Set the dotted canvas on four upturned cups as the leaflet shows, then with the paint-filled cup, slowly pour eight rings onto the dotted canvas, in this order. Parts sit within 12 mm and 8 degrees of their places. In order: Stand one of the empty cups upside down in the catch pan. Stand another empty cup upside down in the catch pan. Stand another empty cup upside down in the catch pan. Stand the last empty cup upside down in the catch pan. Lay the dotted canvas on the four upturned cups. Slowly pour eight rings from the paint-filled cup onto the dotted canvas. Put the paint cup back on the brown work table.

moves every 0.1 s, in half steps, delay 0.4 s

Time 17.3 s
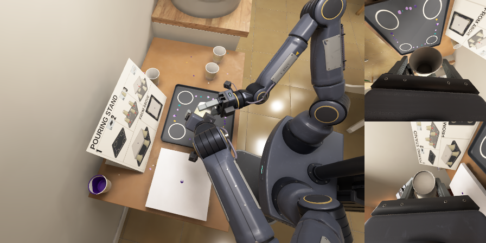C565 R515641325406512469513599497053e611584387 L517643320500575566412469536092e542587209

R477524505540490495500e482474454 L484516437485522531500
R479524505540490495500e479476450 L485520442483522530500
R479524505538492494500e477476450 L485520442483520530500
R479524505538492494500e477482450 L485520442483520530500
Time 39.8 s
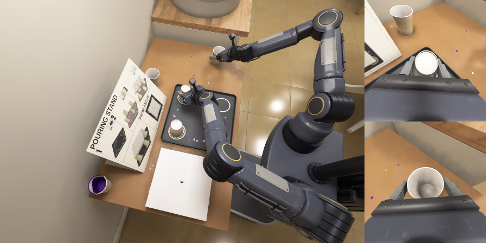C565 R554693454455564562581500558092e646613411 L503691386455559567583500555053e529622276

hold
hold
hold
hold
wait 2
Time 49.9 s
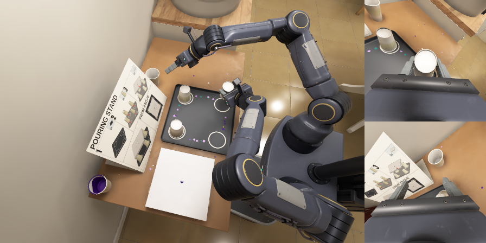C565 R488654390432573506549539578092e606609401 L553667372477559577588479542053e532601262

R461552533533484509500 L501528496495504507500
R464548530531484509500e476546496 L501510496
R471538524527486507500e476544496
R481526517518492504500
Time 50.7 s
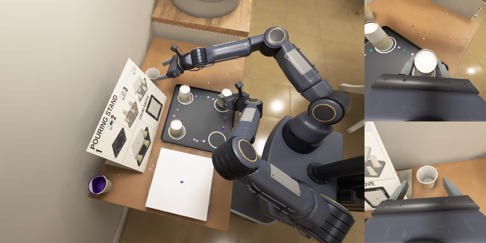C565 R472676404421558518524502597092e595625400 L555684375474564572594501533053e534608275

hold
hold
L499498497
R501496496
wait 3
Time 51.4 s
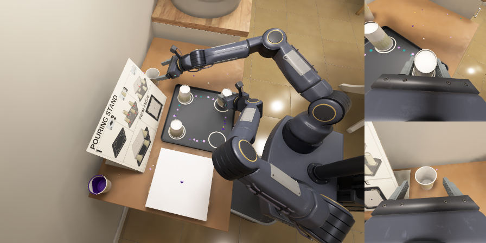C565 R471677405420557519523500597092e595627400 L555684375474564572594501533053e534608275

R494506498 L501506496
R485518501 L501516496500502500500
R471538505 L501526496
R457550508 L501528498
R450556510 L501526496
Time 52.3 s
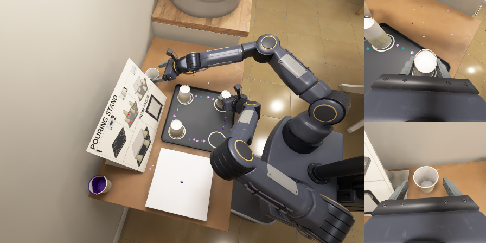C565 R465684406420557518523500597092e589633397 L555689374475565572595501532053e533611276

hold
hold
hold
R501498496500500500469 L503498499500500500531
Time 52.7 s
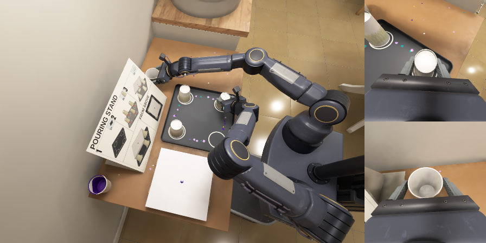C565 R457693409420557518523500597092e581643390 L555692374475565572595501532053e532614276

hold
L501498498
hold
hold
hold
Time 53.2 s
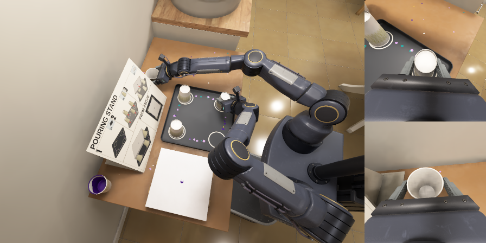C565 R457693409420557519523500597092e580643389 L555692374475565572595501532053e532614276

hold
hold
R503490497
R503478497
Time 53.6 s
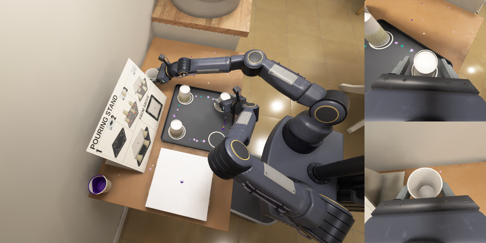C565 R456693408420557518523500597065e580644389 L555692374475565572595501532084e532614276

R503454497494504498500
R503430497487508495500
R509412493479512493500
R521412488472516488500
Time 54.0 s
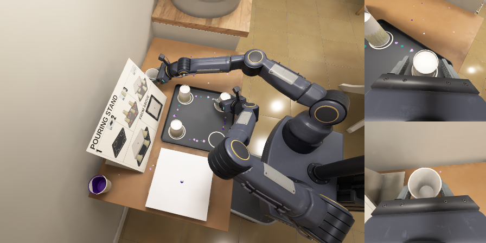C565 R457692408420557518522500597063e580643389 L555692374475565572595501532084e532614276

R538424477470516483500
R553438470469514479500
R566450464470512477500 L502492494
R570462459471510475500 L505482487
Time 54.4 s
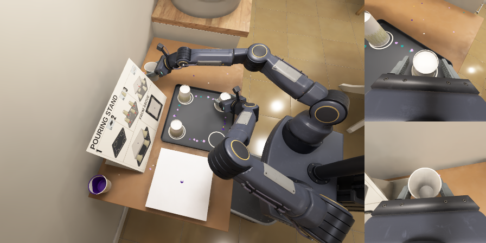C565 R458678408424562517529510595063e580636389 L555692374475565572595501532084e532614276

R569466454468510476500 L509464474
R563472452467512478500 L513444458503500499500
R556474454466514482500 L505432449505496491500
R548478453465514484500 L492434444511490481500
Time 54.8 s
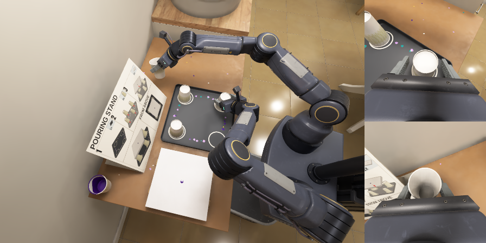C565 R469666402435576509541524588063e584625392 L555691374475565572595501532084e532614276

R539482454464516487500 L481440447516486474500
R530484456463518489500 L472450452519482471500
R526486456464518494500 L471456456519482471500
R523488457464518494500 L472458458521484471500
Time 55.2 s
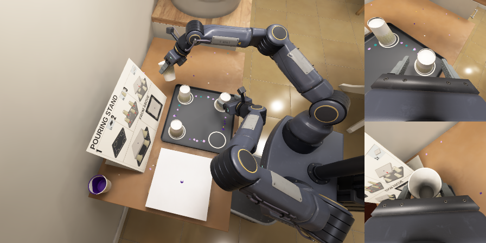C565 R481660393447585495553537576063e590618394 L556680365476564573594496534084e532605268

R522486457466518494500 L472456458521484471500
R520486456466520494500 L470458458519482471500
R521486459465520496500 L470458458519484471500
R521486459463520496500 L470458458519484471500
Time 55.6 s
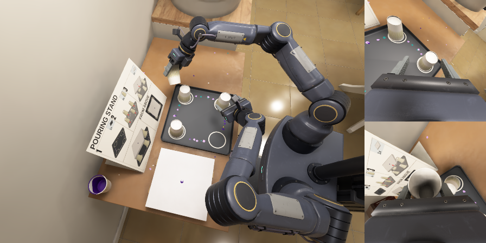C565 R487657384451585479564551557063e593617397 L551670355479558579586472543084e527603250

R521484459466518494500 L470458460519484471500
R522484457466518494500 L470458460519482471500
R525484454466520494500 L470456458519482469500
R528482450467520492500 L470456458519484471500
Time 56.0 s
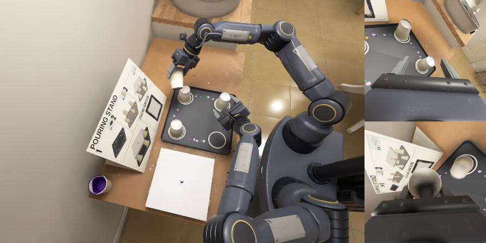C565 R491655376450580466573560533063e598618400 L544661347482551584572448547084e525606232

R531480447467522491500e529502514 L470458458519484471500
R538478441470524489500 L468458457519482471500
R543476437472526488500 L470458458519482471500
R552474431473526486500 L468456457521482471500
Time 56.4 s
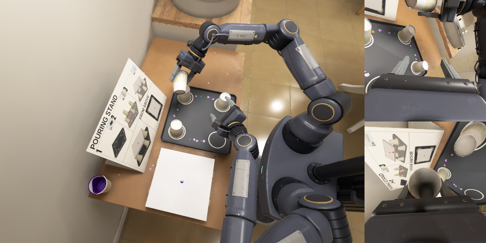C565 R496652367448572454578562507063e603619403 L538652338481544588552428547084e527609215

R554474430476526485500 L470456458521484471500
R559472423476528483500 L468456457519484471500
R560472426479528482500 L468460465518484472500
R559474429479526482500 L465466479518484472500
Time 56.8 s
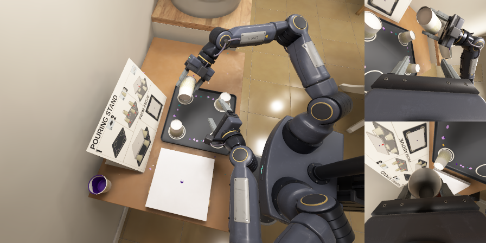C565 R504647354444566449582554480063e610616406 L531643330478536591529414541084e532611201

R546480442484520486500 L466480507514488477500
R533486461489512490500 L471498541508492488500
R518490479494506494500 L479510554
L488510547
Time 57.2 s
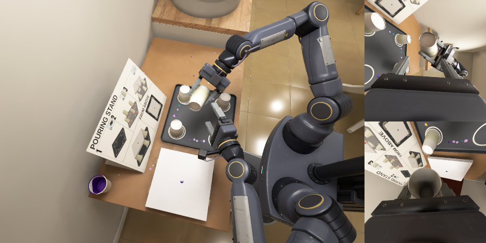C565 R516642339442564450581539456063e619602403 L525635322474528593506405530084e537614190

L495506526
L500502511
hold
R503500499
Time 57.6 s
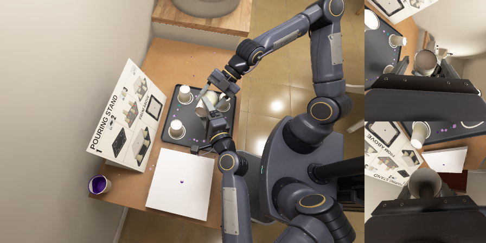C565 R521639332442565450579530447063e623593399 L518635329472525593497403525084e531622196

hold
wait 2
R502498501
hold
hold
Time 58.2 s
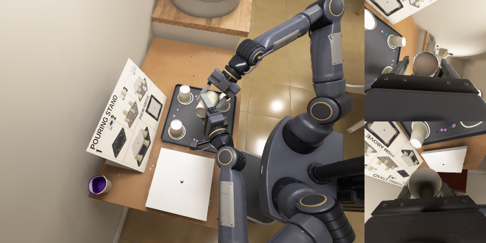C565 R521640332442565450579530447063e623593399 L518636332472525593497403525084e529624200

hold
L503498499500500500466
hold
hold
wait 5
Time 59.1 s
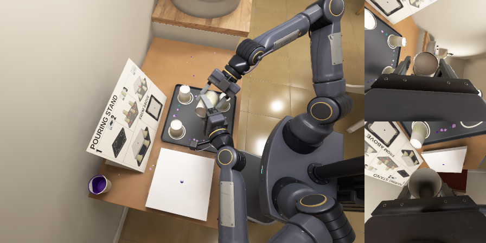C565 R521639332442565450579530447063e623593399 L518635332472525593497403525069e529624199

hold
hold
R503498499500500500529
hold
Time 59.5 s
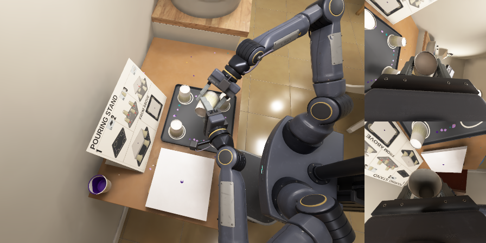C565 R521640332442565450579530447063e623593399 L518635332472525593497403525054e529624199

hold
hold
hold
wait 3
R507496505
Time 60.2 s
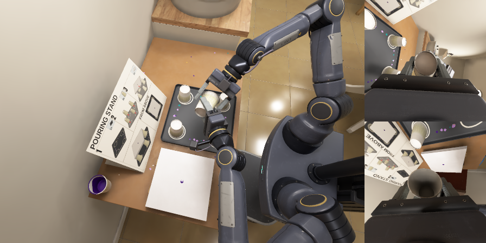C565 R521639332442565450579530447087e623593399 L518635332472525593497403525053e529624199

R513490511504500501500
R527478524508496503500 L504500499497502501500
R545466541513492505500 L507504498496502505500
R550472551521486507500e557508514 L513510498490504511500
R542490551529482508500 L521520495483508517500
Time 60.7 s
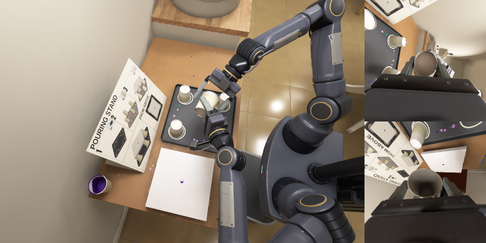C565 R522639333442565450579530447092e624593399 L518635332472525593497403525053e529624199

R533508545531480509500 L525526494479512522500
R527516539533480509500 L527532490476514526500
R523520536533480509500 L529532491476514527500
R523520538533480509500 L530534492476514527500
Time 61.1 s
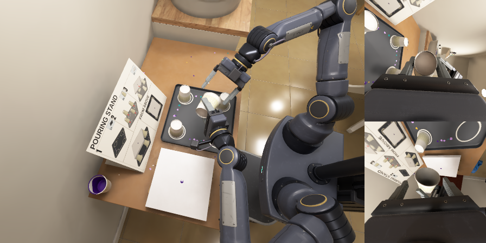C565 R530634341443568454581539457092e634592401 L520637332473529592503405530053e529621200

R523520538533480509500 L530534492474512527500
R523520538533480509500 L529534489474512527500
R523520538533480509500 L529532489473514529500
R523520538533480509500 L527534488475514529500
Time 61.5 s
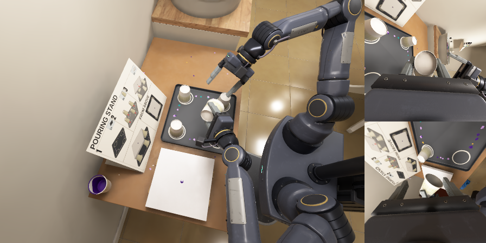C565 R535637350444574463583552479092e640593402 L525644330475539589523414544053e533609201

R521516537533482509500 L527532490476514527500
R521518537533480509500 L527532490474514527500
R521518537533480509500 L529532489474514527500
R521518537533480509500 L529532489474512527500
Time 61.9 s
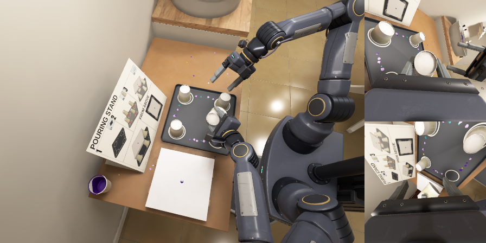C565 R539642358444578472580560505092e645594402 L531651328474550583544430556053e536599205

R521518537533480509500 L527534488474512527500
R523518538533480509500e533516503 L527534490475514529500
R521518537532482511500 L525542490476514527500
R522516535530482511500 L520554490474514527500
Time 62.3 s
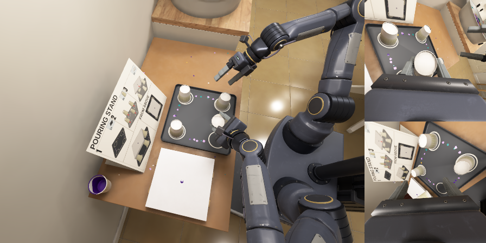C565 R543646366441579483574561530092e651595402 L536658326471559575562451562053e538592212

R520516534531480509500 L513568492474512525500e465532564
R521516537533480509500 L511582493477512524500
R519516536533480509500 L504576495483510519500
R521516537533480509500 L502556494489506513500
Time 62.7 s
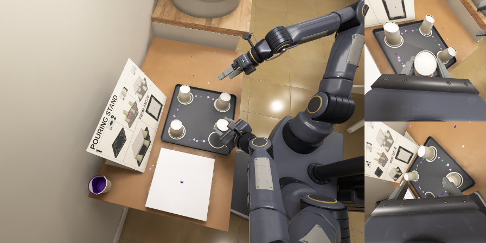C565 R548650374437577492563556553092e658598402 L541666325466566567575476562053e537588221

R520516534533480509500 L501528496495502507500
R520516534533480509500
R520514534533482509500
R522514535533482509500 L501498498500500500500
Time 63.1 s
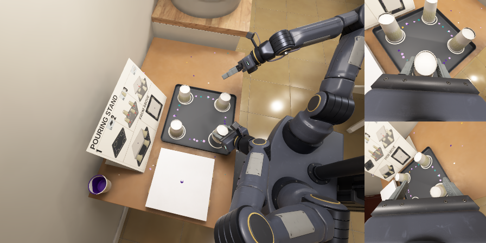C565 R551653382433574500550545574092e665601402 L543682324460570560582498557053e530597234

R520516534533480509500e541536498
R520516534533480509500
R518514532531482509500
R519512530529482508500
